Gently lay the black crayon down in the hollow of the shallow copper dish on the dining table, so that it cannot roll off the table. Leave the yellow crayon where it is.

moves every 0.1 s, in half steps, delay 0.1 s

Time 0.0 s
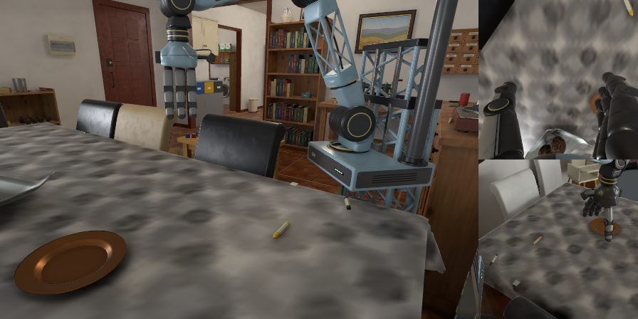C518 R459527460499600500517500402152t500408676i530590678m500590678r470590678e559435513

hold
Ri500503499r500503499
Ri500513494r500513494
Ri500520490r500520490
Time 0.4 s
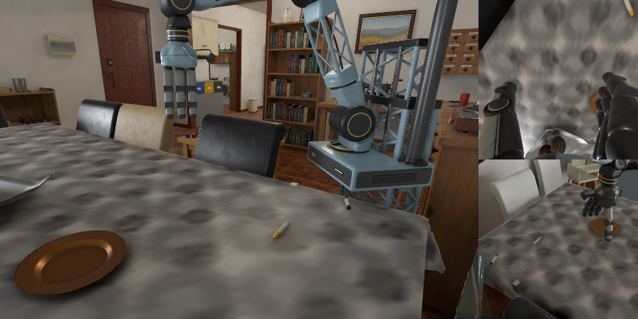C518 R459527460499600500517500402152t500408676i530592678m500590678r470592678e559435513

Ri500528483r500528483
Ri500522485r500522485
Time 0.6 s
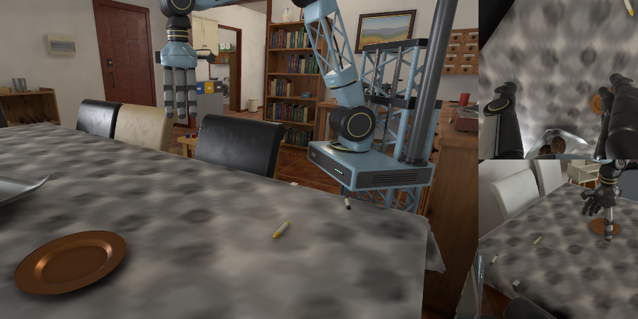C518 R459527460499600500517500402152t500408676i530605671m500590678r470605671e559435513

Ri500512491r500512491
Ri500506495r500506495
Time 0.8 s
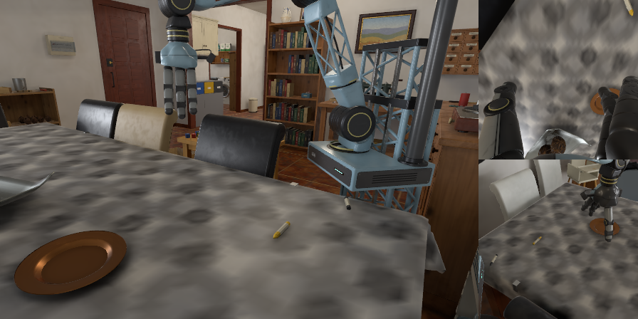C518 R459527460499600500517500402152t500407676i530620661m500590678r470620661e559435513

Ri500503497r500503497
hold
R512502498500504500500t500504500i500502498m500497500r500502498
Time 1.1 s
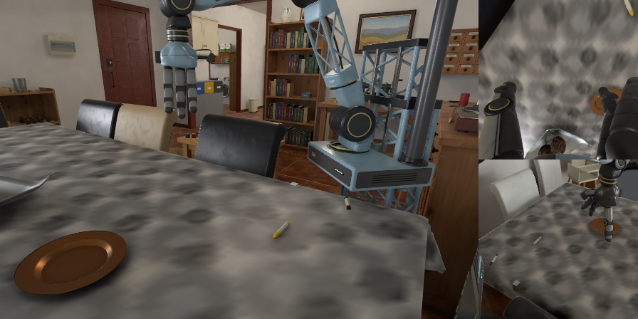C518 R459527460499600500517500402152t500407676i530622659m500590678r470622659e559435513

R529504497500512500500t500507500m500493500
R555506494501524502500t500510500m500490500
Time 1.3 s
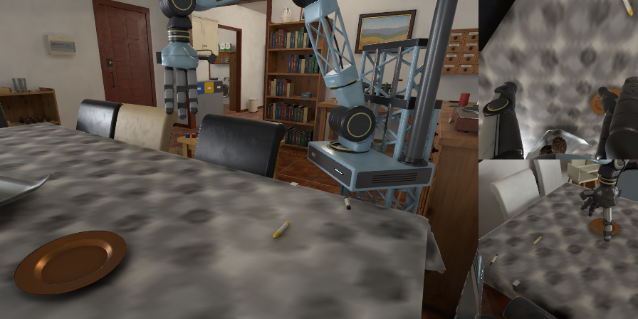C518 R461527460499600500515500401152t500410676i530621660m500588678r470621660e560434513

R575512490501532502500t500510500m500490500
R586514489500536503500t500510499m500490499
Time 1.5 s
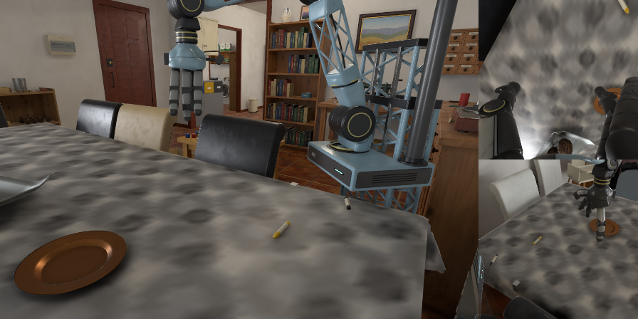C518 R467528459499600500505500400142t500416676i530622660m500581679r470622660e564432513

R588516490498538501500t500508499m500490499
R588518490500538500500t500507499m500489499
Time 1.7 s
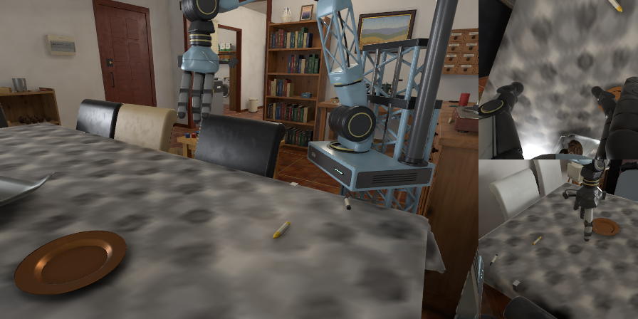C518 R476530458497600500491500400129t500422676i530622660m500574678r470622660e572430513

R586520489501538502500t500506500m500489500
R588520490501538502500t500507500m500489500
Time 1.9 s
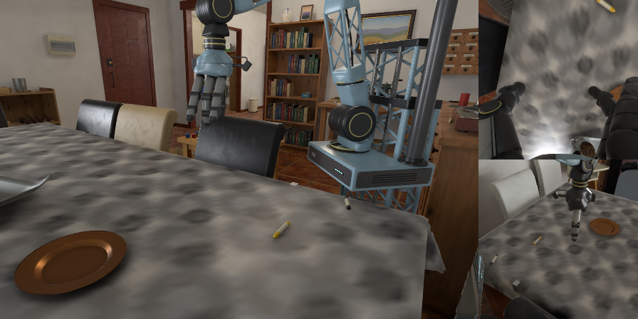C518 R486532457497600500477500403119t500426676i530622660m500568678r470622660e580427513

R586520492501538502500t500508500m500489500
R585522490501536502500t500508500m500489500
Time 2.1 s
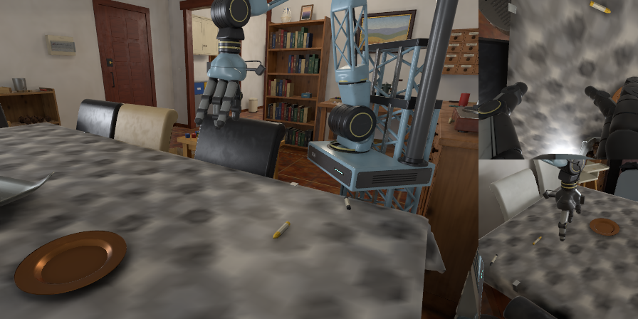C518 R495534456496600501463500407109t500429676i530622660m500561678r470622660e587426513

R585524490501536502500t500509500m500489500
R585524490501536502500t500509500m500488500
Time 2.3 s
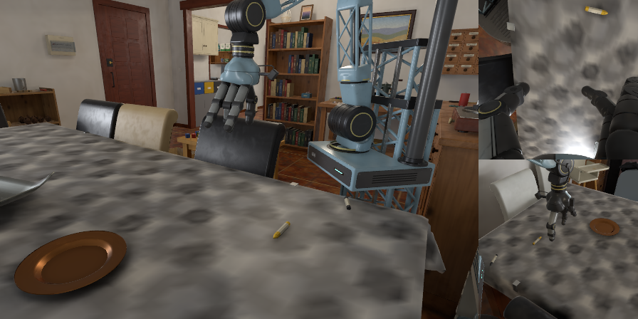C518 R506538454495600502447499415095t500435676i530622660m500553678r470622660e597424514

R585526490503538500500t500509500m500488500
R584528488503538500500t500509500m500488500
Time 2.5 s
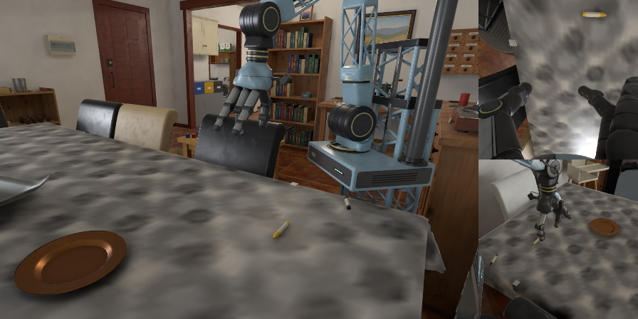C518 R513540454495600503439499421086t500438676i530622660m500548678r470622660e599424514

R583530491501538502500t500509500m500488500
R583530491500536500500t500509500m500489500
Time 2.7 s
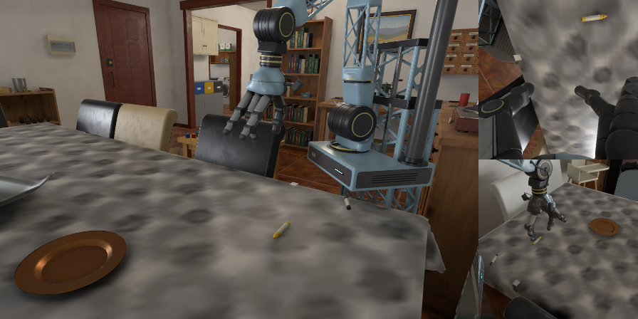C518 R522543452495600505428500431074t500443676i530622660m500541678r470622660e604424515

R584530488502536499500t500509500m500495500
R581534488503538500500t500510500m500496500
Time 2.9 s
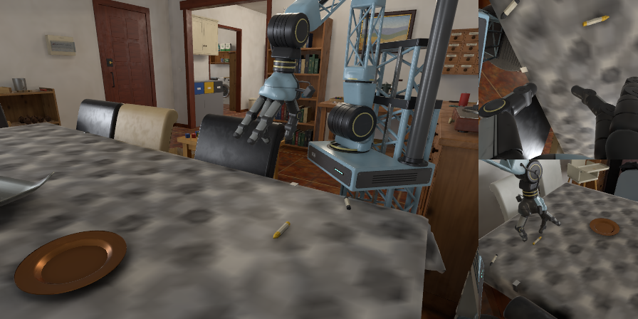C518 R531546451495600506419499442063t500448676i530622660m500534678r470622660e609423516

R581536488503538500500t500512500
R580536491502538499500t500512500
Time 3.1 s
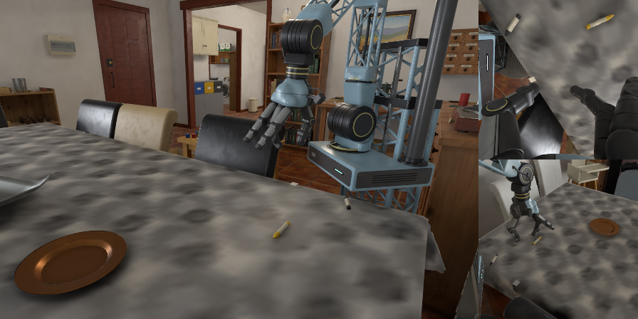C518 R540550450495600508411500454056t500454676i530622660m500533678r470622660e612423516

R579538492502538499500t500503500
R578540491500538500500t500507498i500501499m500487497r500501499
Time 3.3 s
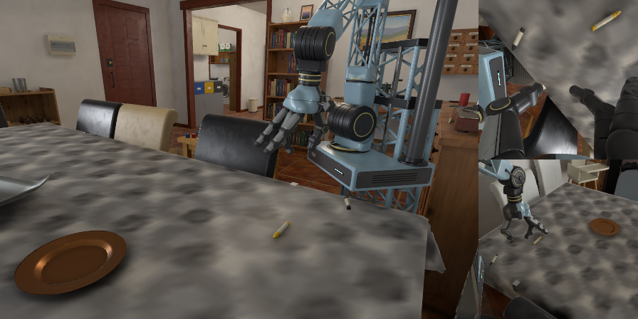C518 R548554449497600509406500467048t500460676i530622660m500532678r470622660e614423516

R576542489500538500500t500502500i500503497m500500501r500503497
R575546490502538499500t500505500m500502501
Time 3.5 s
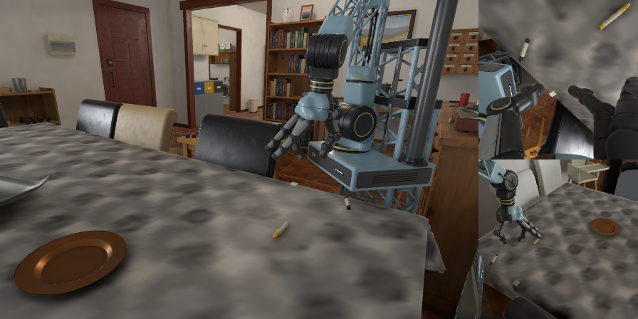C518 R557559448497599510402499481041t500462675i530621660m500526677r470621660e615423516

R573550492500538497500t500505499i500503498m500498499r500503498
R572552493499536498500t500503500i500505496m500503500r500505496
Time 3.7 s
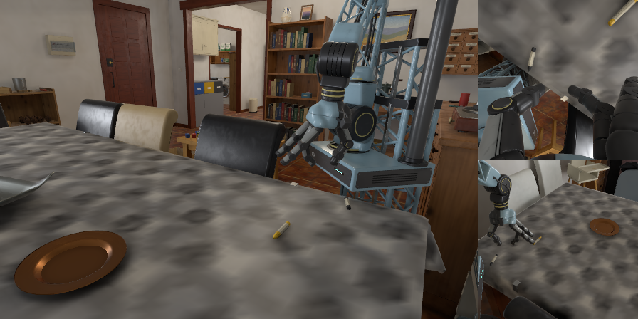C518 R565564447499599511400499495042t500464676i530621660m500530678r470621660e614423516

R569554493500536500500i500503497r500503497
R562554493499532498500
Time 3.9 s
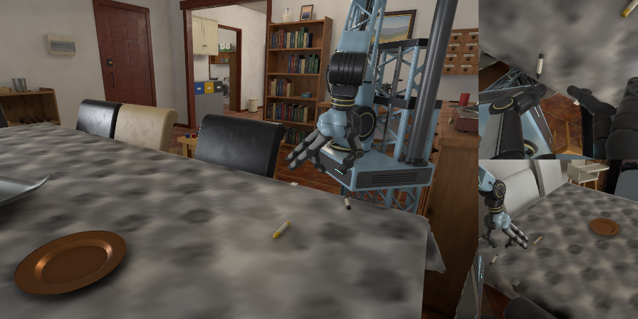C518 R572570446500599511400499509039t500466675i530625657m500528677r470625657e613423515

R549554494499526498500i500501499r500501499
R537548495499516498500i500503497r500503497
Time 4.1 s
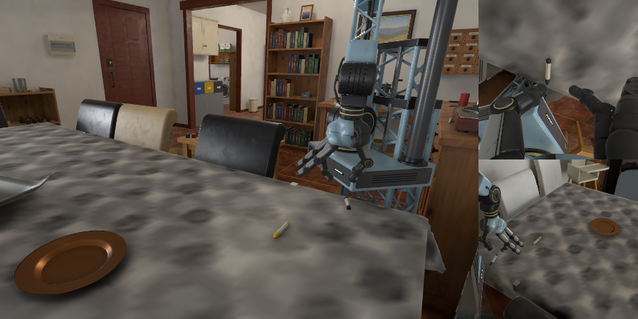C518 R579576445502599511402500520042t500466676i530622659m500531678r470622659e609423512

R527540496
R517526499
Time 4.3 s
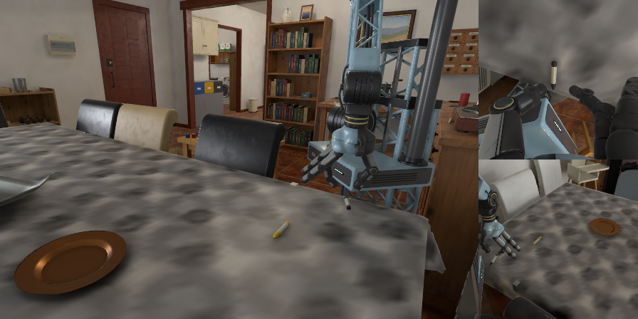C518 R582581445503599511403500525042t500466676i530623659m500531678r470623659e604424509

hold
hold
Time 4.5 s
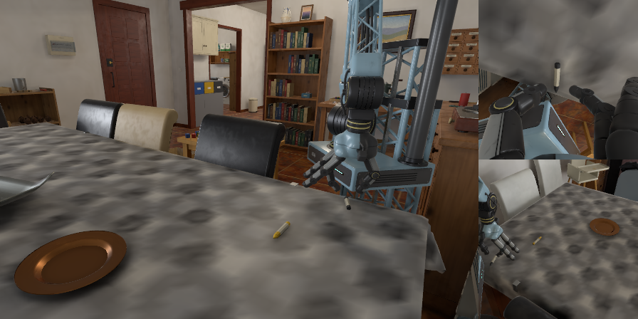C518 R584583445503599511403500525042t500466676i530622659m500531678r470622659e601424507

hold
hold
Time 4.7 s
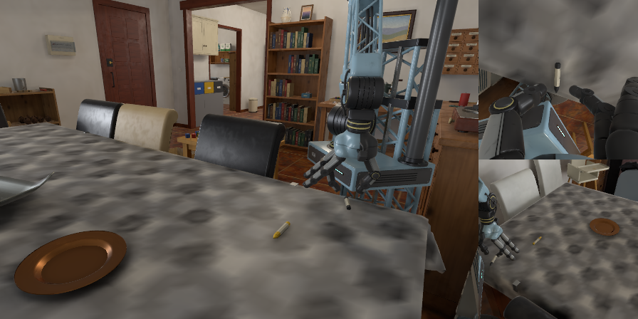C518 R584583445503599510403500525042t500466676i530622659m500531678r470622659e601424507

R500502500t500501500i500502498m500498500r500502498
R500506500t500504500m500496500
R500510500m500496500
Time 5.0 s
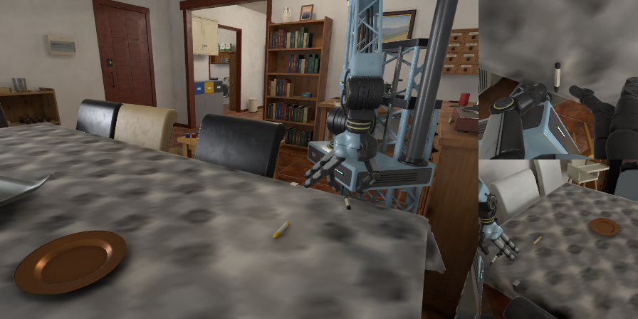C518 R584583445503599510403500525042t500466676i530622659m500531678r470622659e601424507

R501510502t500504500i500503497m500496500r500503497
R503512500498500501500t500504500m500496500
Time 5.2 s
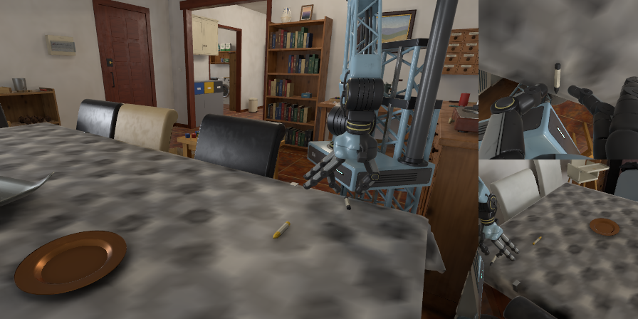C518 R584584445503599510403500525036t500469676i530621660m500528678r470621660e599425506

R502512499t500501500i500503497r500503497
R502512499t500503500i500499500m500495499r500499500
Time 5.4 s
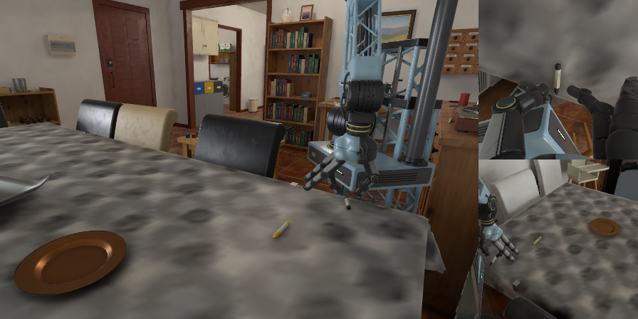C518 R584585445503599510403500525032t500471675i530621660m500526678r470621660e598425506

R500510500i500504496m500499500r500504496
R500510500i500504496m500497500r500504496
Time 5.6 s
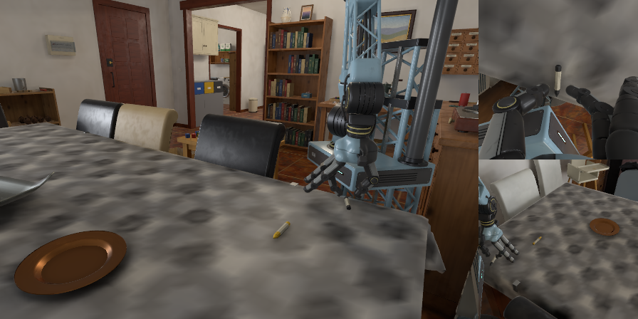C518 R584587444503599510403500525029t500472675i530620661m500524678r470620661e597425505

R500510500t500503499i500503498m500495499r500503498
R500512500t500500501i500503497m500501500r500503497e478504492
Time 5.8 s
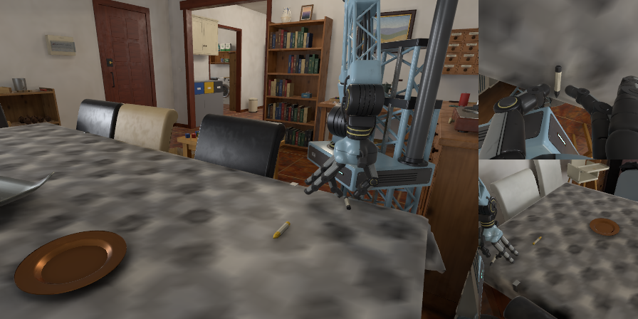C518 R584588444503600510403500525027t500473675i530619662m500523678r470619662e595425504

R500512500i500505496r500505496
R500512500t500499501i500505495m500504501r500505495
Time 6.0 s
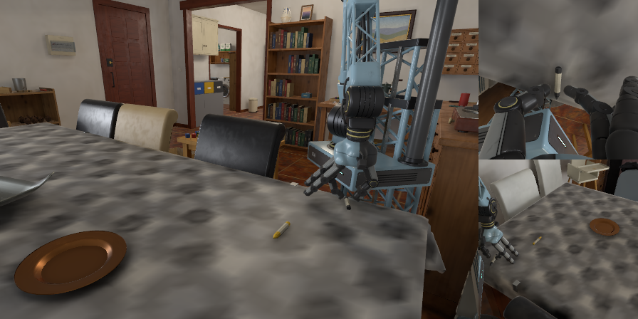C518 R584589444502600510403500525023t500474675i530620662m500521677r470620662e593426503

R503510500
R501510502r500502498
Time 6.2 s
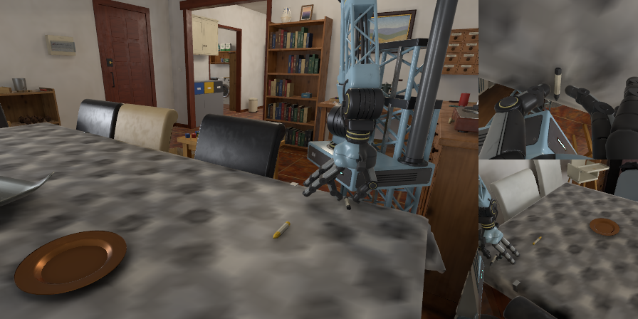C518 R584591444503599510403500525027t500473676i530623659m500523678r470623659e591426502

R498512501
R498512501
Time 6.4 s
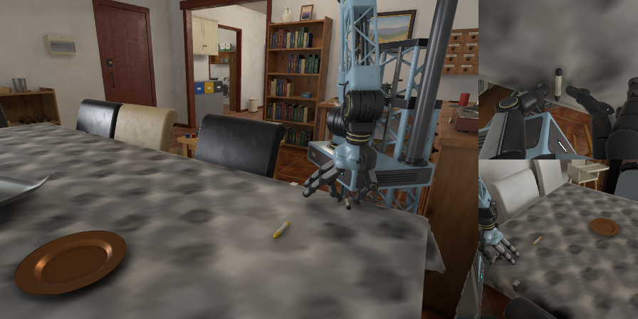C518 R584592444503600510403500525028t500473676i530624657m500524678r470624657e590427501

R500512500
R500500500
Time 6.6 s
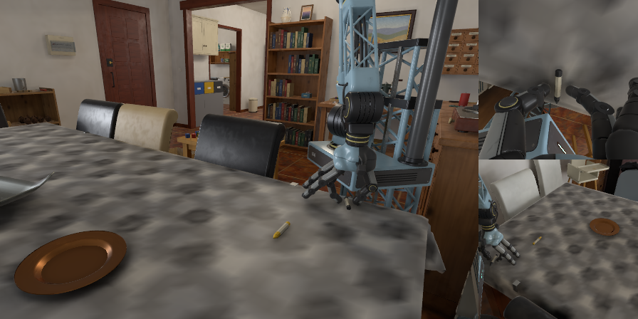C518 R584592444503600510403500524028t500473676i530624657m500524678r470625657e589427500

hold
hold
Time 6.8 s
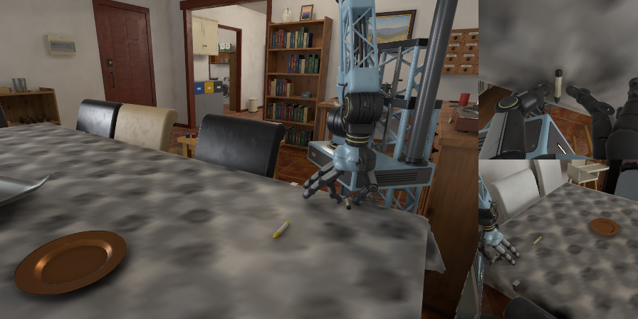C518 R584592444503600509403500525028t500473676i530624657m500525678r470625657e589427500

hold
hold
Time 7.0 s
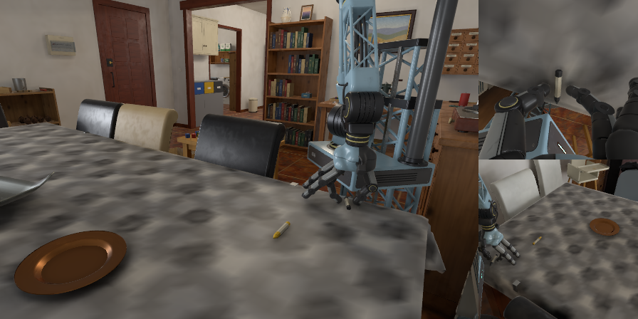C518 R584592444503600509403500525028t500473676i530624657m500525678r470625657e589427500

hold
R500500503501500502500
Rt500502500m500498500
R500502500t500505500m500495500
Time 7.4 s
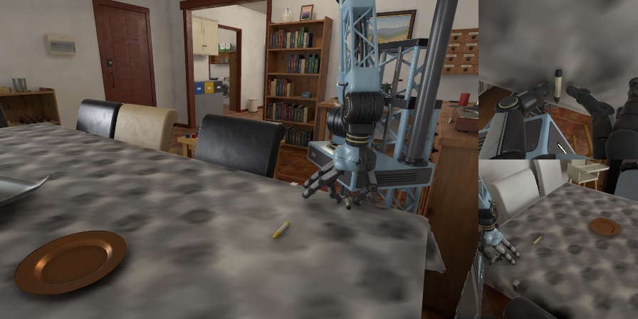C518 R584592444502600510403500525028t500473676i530624657m500525678r470625657e589427500

R500502500
Rt500505500m500495500
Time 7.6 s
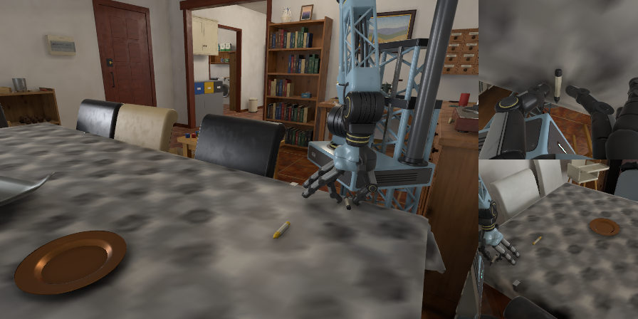C518 R584592444502599510403500525025t500474676i530624657m500523678r470625657e589427500

Rt500505500m500495500
Rt500505500m500495500
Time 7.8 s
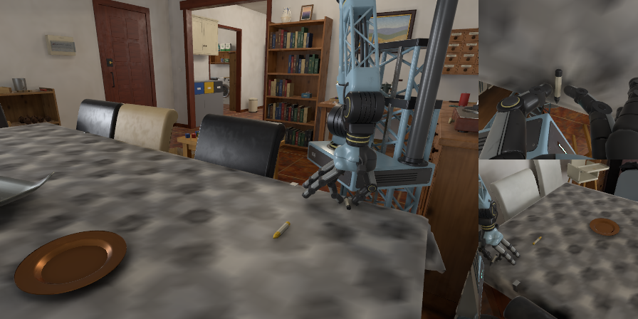C518 R584592444502599510403500525020t500477676i530624657m500520678r470625657e589427500

Rt500505500m500495500
Rt500505500m500495500
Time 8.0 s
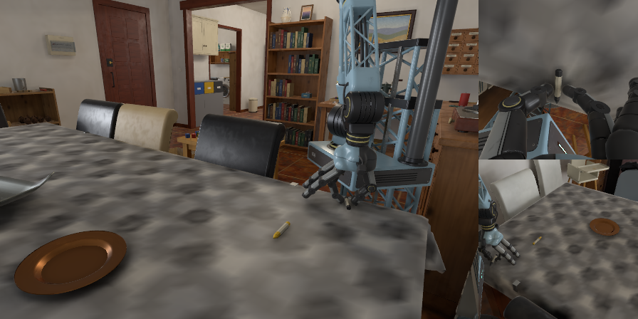C518 R584592444502599510403500525015t500479676i530624657m500517678r470625657e589427500

Rt500505500m500495500
Rt500502500m500499500
